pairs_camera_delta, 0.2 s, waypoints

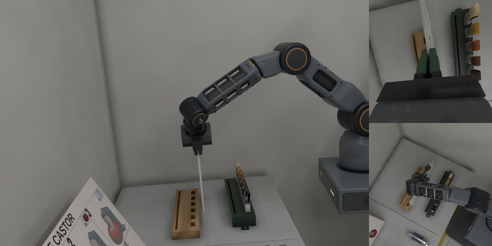R 45 87 1402, 9 64 76, 99 -10 -4, 3. Camera 602, -10 -97 -22

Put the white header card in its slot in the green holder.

position x=+40 y=-4 z=+10 rotation rx=-1.1 ry=+0.4 rz=+0.1 grip=-3
